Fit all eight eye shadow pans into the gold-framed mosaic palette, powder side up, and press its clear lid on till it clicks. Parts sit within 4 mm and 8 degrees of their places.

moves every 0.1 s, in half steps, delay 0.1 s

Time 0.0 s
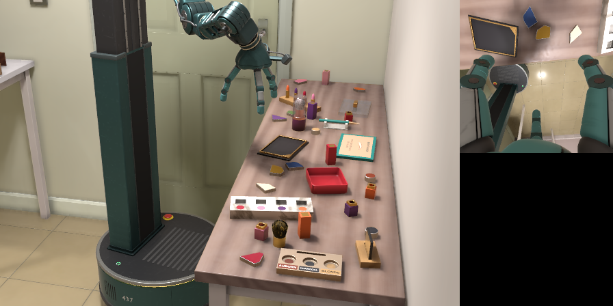C524 R517628623500600498426499432148t500416653i573542653m427542653e478582672

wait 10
R504502505494500496500t500506500i495497500m505497500
R506502510488500492500t500512500i490494500m510494500
R506502521482500488500t500511500i490494500m510494500
R506500532476498483500t500509500i491495500m509495500
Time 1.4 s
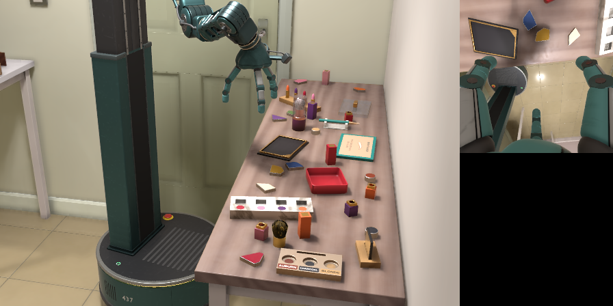C524 R517628624503600494426498433139t500422653i567539653m433539653e477586675

R510502541470494479500t500506500i491495500m509495500
R514504546468492478500t500505500i491495500m509495500
R515506550465488477500t500505500i491495500m509495500
R517506554465482477500t500507500i491495500m509495500
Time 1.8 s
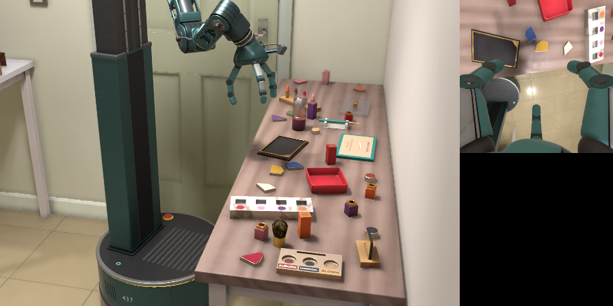C524 R520629632517595474428494431115t500432653i556532653m444532653e472601689

R517506560464474480500t500508500i491495500m509495500
R518506568461468483500t500508500i490494500m510494500
R520508578457458489500t500508499i490494499m510494499
R520510584453448495500t500508500i490494495m510494495
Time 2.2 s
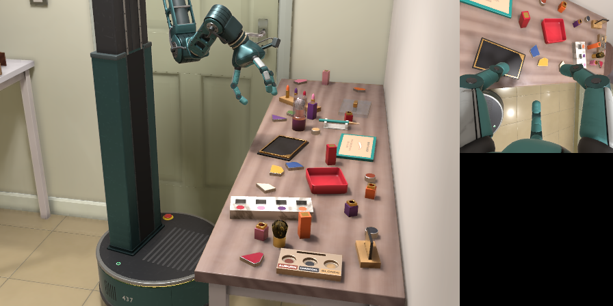C524 R524629644538581454440484422092t500441653i545526653m455526653e465613707

R521512586452442504500t500508500i490494489m511494489
R520514584452440510500t500509500i489494485m511494485
R518514579455440518500t500512494i491495489m509495489
R518514573457442521500t500512489i497498494m503498494
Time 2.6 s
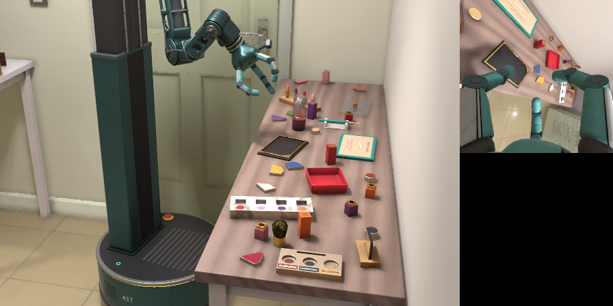C524 R529631662557564448475453415063t500452653i531518642m469518642e459619724

R517514566460442524500t500511486i498499498m502499498
R517516564461444526500t500510491
R516518563459444527500t500509499i492495496m508495496
R517516560457444528500t500496505i499499500m501500500
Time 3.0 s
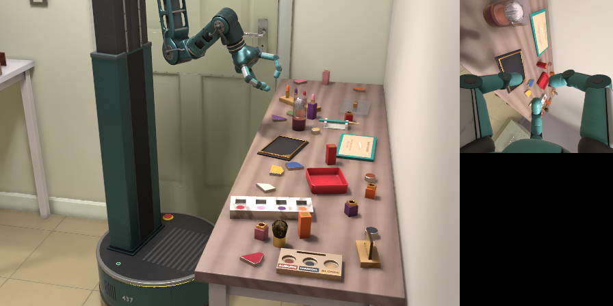C524 R533634678567560456520428433047t500467639i527515636m474515636e457620731

R517516555458444529500t500497500
R517518554460444529500t500500495
R516520552460444531500t500505495i495497498m505497498
R515518550459444531500t500511494i487492492m514492492
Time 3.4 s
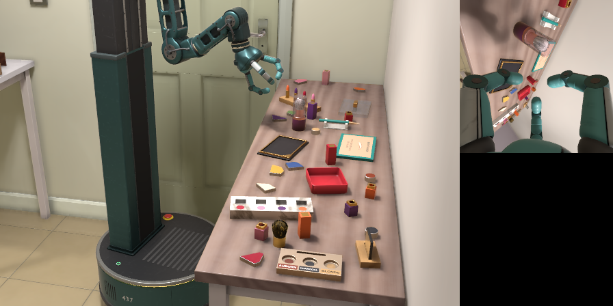C524 R537638690571562466556422474044t500467639i525514636m475514636e456620734

R515516548459442531500t500499499i501500500m500500499
R514518546461440532500t500498500i506503503m494504503
R513520544461440532500
R510520543463438532500
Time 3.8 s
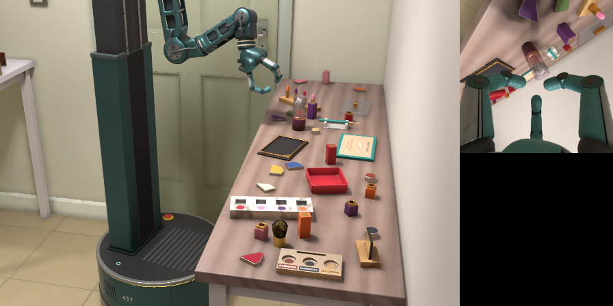C524 R540642701567570477574438525036t500471636i521512635m479512634e458620736

R512522541464436534500
R511522539464436535500
R513524538466432535500
R513526538470430533500
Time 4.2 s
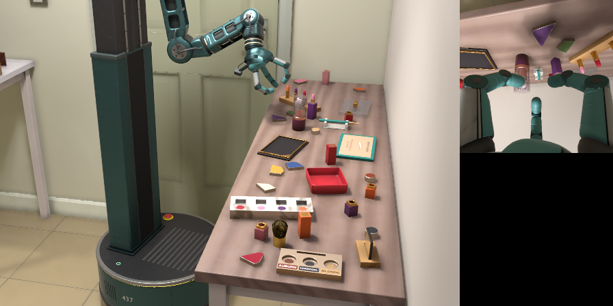C524 R542647710557581486562469572043t500470636i525515637m474515637e460620737

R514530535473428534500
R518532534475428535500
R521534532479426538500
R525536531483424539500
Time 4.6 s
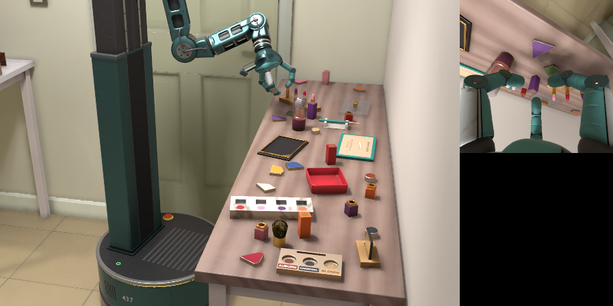C524 R545654718539592493519499598043t500470636i525515637m474515637e463620738

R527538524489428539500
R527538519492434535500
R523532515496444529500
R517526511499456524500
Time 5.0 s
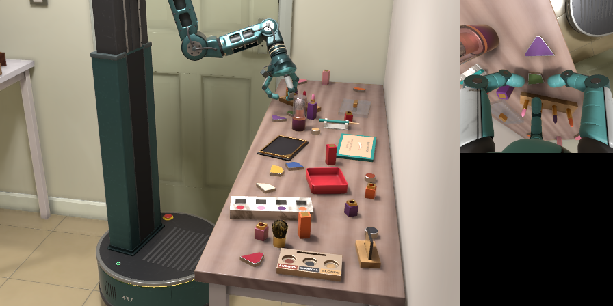C524 R550662724513599498465506594043t500470636i525515637m474515637e471618739

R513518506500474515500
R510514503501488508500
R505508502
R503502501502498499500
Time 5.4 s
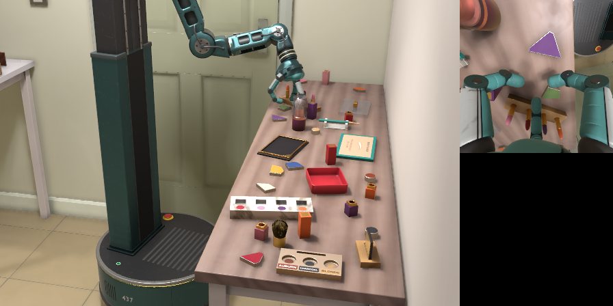C524 R553667726500600500445500583043t500470636i525515637m474515637e477616739

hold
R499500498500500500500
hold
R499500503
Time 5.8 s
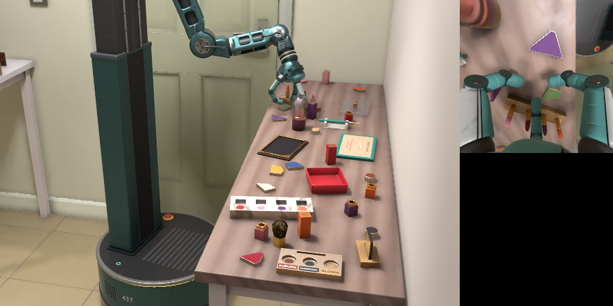C524 R553667726500600500444500583043t500470636i525515637m474515637e478616739

R496504512
R495508526500496500500
R490510540500482500500
R488508552500470500500
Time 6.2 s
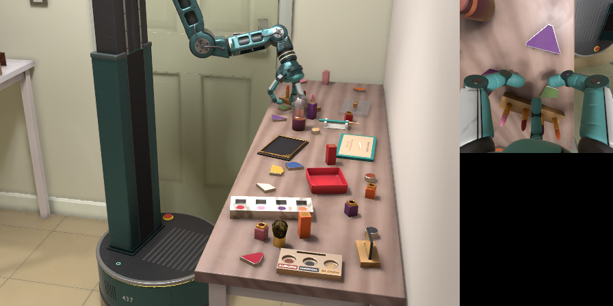C524 R553669729500600500442500581043t500470636i525515637m474515637e477616739

R487508550500468500500
R491506542500472500500
R493508531500480500500
R495506519
